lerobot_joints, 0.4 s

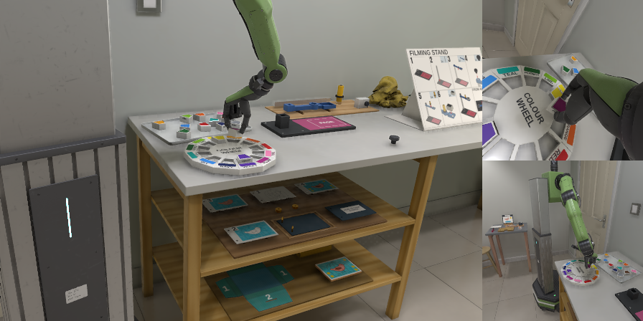R joints -63 58 53 52 44, 17 -569 75, -2 4 -100, 95 32 0, 18, tips 15 24 124, 15 68 125, 7 45 63, -10 43 56. Torso joints 847. Base. Camera -967 233 488, 71 -60 -38, -63 -78 6
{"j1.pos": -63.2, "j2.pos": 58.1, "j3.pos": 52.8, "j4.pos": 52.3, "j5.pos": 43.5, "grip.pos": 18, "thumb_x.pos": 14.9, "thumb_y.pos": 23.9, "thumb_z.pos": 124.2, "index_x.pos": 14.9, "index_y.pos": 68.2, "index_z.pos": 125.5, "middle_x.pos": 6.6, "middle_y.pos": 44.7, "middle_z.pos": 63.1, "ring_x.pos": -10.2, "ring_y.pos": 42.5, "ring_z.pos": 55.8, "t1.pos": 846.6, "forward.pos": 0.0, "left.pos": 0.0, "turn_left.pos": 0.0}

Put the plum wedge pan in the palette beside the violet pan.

{"j1.pos": -62.1, "j2.pos": 48.9, "j3.pos": 40.1, "j4.pos": 64.3, "j5.pos": 31.6, "grip.pos": 2, "thumb_x.pos": 16.0, "thumb_y.pos": 37.9, "thumb_z.pos": 121.1, "index_x.pos": 16.8, "index_y.pos": 54.6, "index_z.pos": 122.2, "middle_x.pos": 6.7, "middle_y.pos": 44.7, "middle_z.pos": 63.0, "ring_x.pos": -10.2, "ring_y.pos": 42.5, "ring_z.pos": 55.7, "t1.pos": 846.6, "forward.pos": 0.1, "left.pos": 0.0, "turn_left.pos": 0.0}
